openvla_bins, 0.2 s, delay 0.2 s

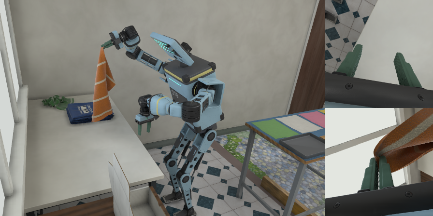R -382 -398 1690, -86 49 -17, 34 78 52, 4. L -114 148 1626, -9 92 39, -74 20 -64, 58. Base. Camera 1769, 6 -91 -40

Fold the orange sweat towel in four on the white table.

134 134 120 127 126 128 0 131 131 123 129 124 125 134 128 128 128
